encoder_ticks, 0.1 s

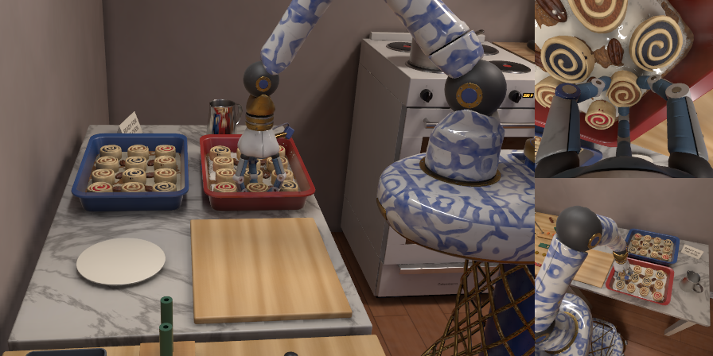R joints 36 40 19 114 -25 30 -95, 451 -147 33, -1 0 -100, -9 100 0, 41, tips 0 -28 146, 25 14 146, -24 14 146. Torso joints 551. Base. Camera 626 1088 631, -14 -90 -41, -99 14 5
2460,2500,2265,3347,1769,2393,968,41,0,-28,146,25,14,146,-24,14,146,551,0,0,2048

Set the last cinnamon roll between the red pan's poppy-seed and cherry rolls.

2460,2501,2265,3346,1769,2393,968,46,0,-32,146,28,16,146,-27,16,146,551,0,0,2048
